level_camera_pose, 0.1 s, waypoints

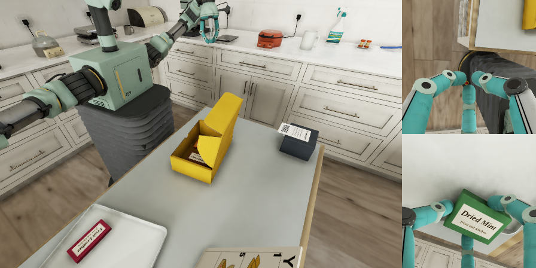R -385 512 48, -13 99 4, -54 -4 -84, 54, tips 0 -31 145, 33 17 146, -33 16 146. L 46 222 974, 8 97 -24, 6 -25 -97, 10, tips 0 13 146, 11 -7 146, -11 -7 146. Base. Camera 555, 0 64 76, 100 1 0
R404628262487599504446496416054t500500500i500500500m500500500 L512555493508597476506475403010t500500500i500500500m500500500 B500500500

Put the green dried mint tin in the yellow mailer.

R406618265487599504446496416039t500503499i486495496m514494496 L512555493508597475506475403010t500500499m501500500 B500500501
